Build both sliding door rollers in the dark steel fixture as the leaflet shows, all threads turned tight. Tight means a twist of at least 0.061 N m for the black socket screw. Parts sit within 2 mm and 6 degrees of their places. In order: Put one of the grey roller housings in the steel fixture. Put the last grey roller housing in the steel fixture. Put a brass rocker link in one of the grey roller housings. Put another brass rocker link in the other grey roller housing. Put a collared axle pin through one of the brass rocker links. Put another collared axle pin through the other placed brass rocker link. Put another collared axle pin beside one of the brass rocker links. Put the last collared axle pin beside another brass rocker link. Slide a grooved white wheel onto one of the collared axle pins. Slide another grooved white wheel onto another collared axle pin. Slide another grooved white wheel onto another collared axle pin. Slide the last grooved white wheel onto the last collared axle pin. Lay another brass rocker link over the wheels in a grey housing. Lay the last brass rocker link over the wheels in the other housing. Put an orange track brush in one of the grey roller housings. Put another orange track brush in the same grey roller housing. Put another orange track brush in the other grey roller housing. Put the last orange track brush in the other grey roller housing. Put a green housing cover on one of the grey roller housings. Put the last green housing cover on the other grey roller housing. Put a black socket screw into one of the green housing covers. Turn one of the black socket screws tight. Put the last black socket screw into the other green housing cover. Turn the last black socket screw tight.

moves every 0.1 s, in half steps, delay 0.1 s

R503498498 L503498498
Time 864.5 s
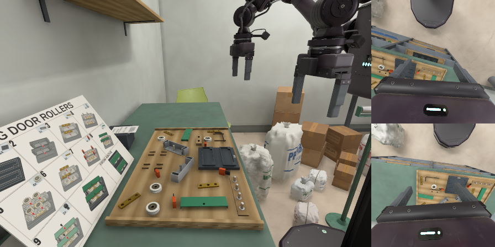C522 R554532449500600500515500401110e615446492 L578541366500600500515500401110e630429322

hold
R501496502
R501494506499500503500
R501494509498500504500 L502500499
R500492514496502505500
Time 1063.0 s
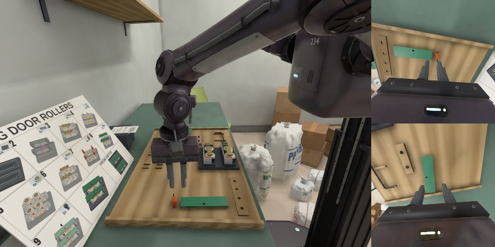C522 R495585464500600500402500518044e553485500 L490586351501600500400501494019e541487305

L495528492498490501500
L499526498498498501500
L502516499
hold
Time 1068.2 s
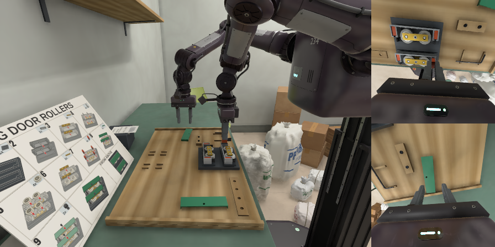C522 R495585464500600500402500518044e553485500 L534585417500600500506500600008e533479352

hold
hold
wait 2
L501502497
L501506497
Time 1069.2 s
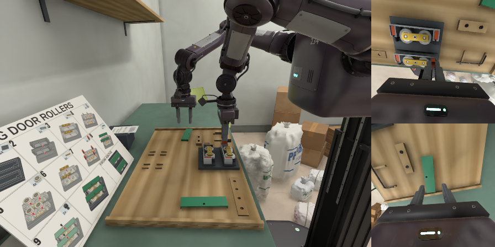C522 R495585464500600500402500518044e553485500 L534586417500600500505500600008e533480352

hold
hold
L503500498
hold
hold
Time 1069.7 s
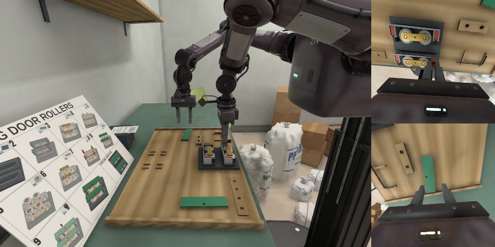C522 R495585464500600500402500518044e553485500 L534586417500600500505500600008e533480352

hold
L502506499
L502514499
L501516497
L501512497
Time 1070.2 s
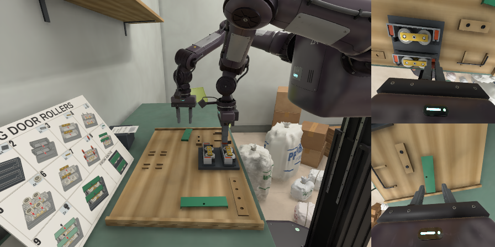C522 R495585464500600500402500518044e553485500 L534588417500600500505500600008e533481352

L502506499
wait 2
L503498498500500500510
L503498498500500500506
hold
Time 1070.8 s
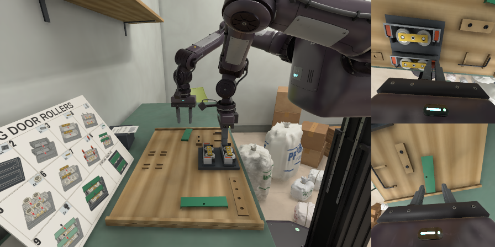C522 R495585464500600500402500518044e553485500 L534590417500600500505500600008e532482353

hold
hold
hold
L501500497
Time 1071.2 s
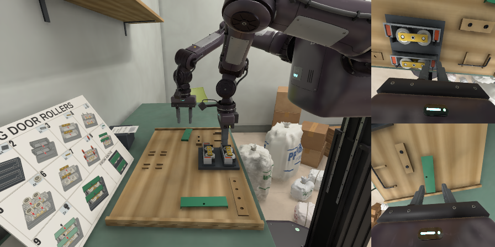C522 R495585464500600500402500518044e553485500 L534590417500600500505500600014e532482353

hold
hold
hold
L501480494
L498464485500500500530
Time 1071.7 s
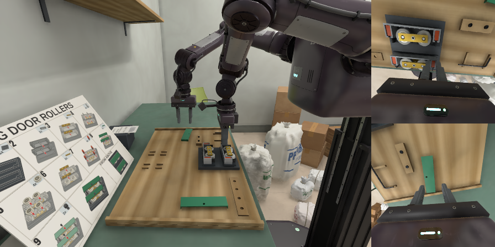C522 R495585464500600500402500518044e553485500 L534590417500600500505500600014e532482353

L485474453e506476456
L470490417
L465498402500498500500
L464500400
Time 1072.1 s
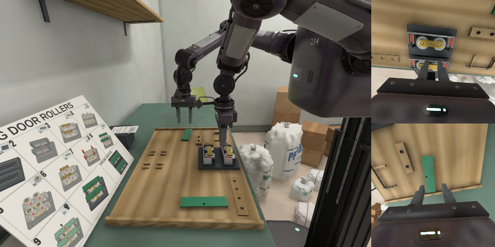C522 R495585465500600500402500518044e553485500 L529585404500600500505500600029e533477343

L464498400
L465498402500498500500e522492422
L465500402e525496426
L464498400e524516421
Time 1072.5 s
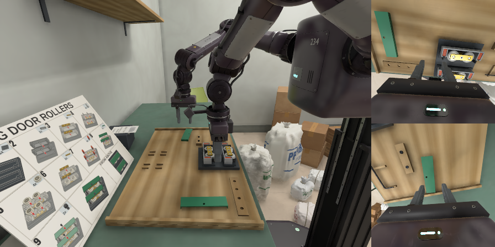C522 R495585464500600500402500518044e553485500 L521585382500600500503500600044e537476323

L462498401498498501500e524534417
L465500402e528536424
L467504410500498500500e528534435
L472506421e525532449
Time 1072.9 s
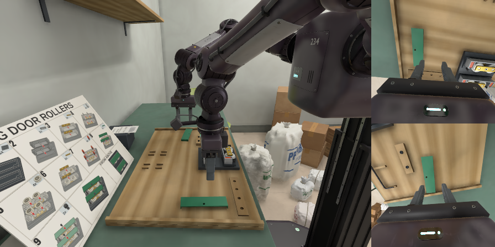C522 R495585464500600500402500518044e553485500 L512585360500600500502500600044e544481304

L481516446
L491524470
L496528490
L501526497e489522505
